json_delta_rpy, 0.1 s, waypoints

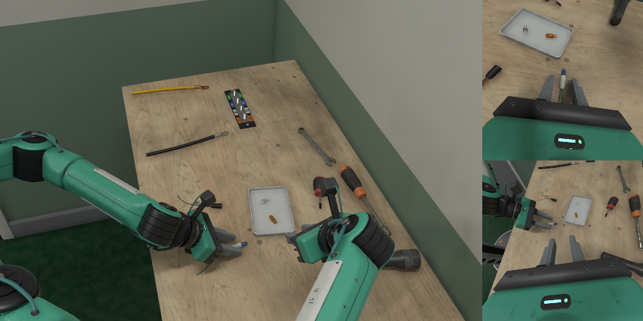R 501 -539 178, 35 63 -69, 88 -48 1, 28. L 519 -376 17, 57 -47 -67, -64 -77 -1, 34. Camera -75 -743 944, 63 36 -69, 49 -87 -1

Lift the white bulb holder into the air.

{"right": {"rotation": {"roll": -0.1, "pitch": -0.1, "yaw": -0.3}}, "left": {"position": {"x": 0.0, "y": 0.1, "z": 0.3}, "rotation": {"roll": -0.5, "pitch": -0.1, "yaw": -0.7}, "grip": 0.00}}
